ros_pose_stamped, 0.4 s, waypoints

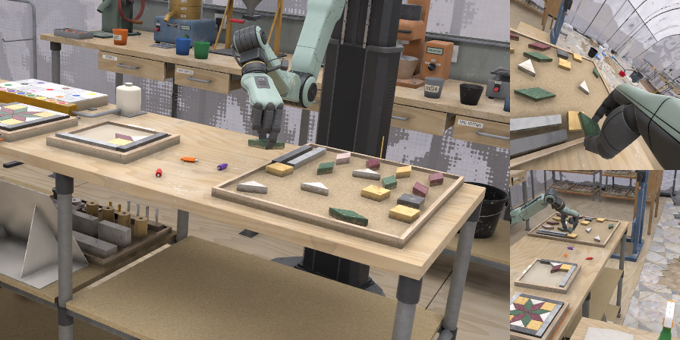R 595 222 91, 1 3 -100, 48 88 3, 17, tips 19 31 148, 21 80 150, 8 54 76, -14 52 67. Base. Camera 1836 1290 535, -71 -63 -31, -68 73 8
pose: {position: {x: 0.5946, y: 0.2224, z: 0.0913}, orientation: {x: 0.248, y: 0.969, z: 0.016, w: 0.002}}
gripper: {position: 0.0168}
thumb: {thumb_x: 0.0194, thumb_y: 0.0311, thumb_z: 0.1481}
index: {index_x: 0.0209, index_y: 0.0798, index_z: 0.1497}
middle: {middle_x: 0.0080, middle_y: 0.0543, middle_z: 0.0760}
ring: {ring_x: -0.0135, ring_y: 0.0515, ring_z: 0.0670}
base: {forward: 0.0000, left: 0.0000, turn_left: 0.000}

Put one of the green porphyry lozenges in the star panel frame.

pose: {position: {x: 0.6277, y: 0.1140, z: 0.0931}, orientation: {x: 0.248, y: 0.969, z: 0.013, w: 0.001}}
gripper: {position: 0.0018}
thumb: {thumb_x: 0.0213, thumb_y: 0.0493, thumb_z: 0.1433}
index: {index_x: 0.0235, index_y: 0.0611, index_z: 0.1445}
middle: {middle_x: 0.0080, middle_y: 0.0544, middle_z: 0.0760}
ring: {ring_x: -0.0135, ring_y: 0.0523, ring_z: 0.0668}
base: {forward: -0.0001, left: 0.0000, turn_left: -0.001}
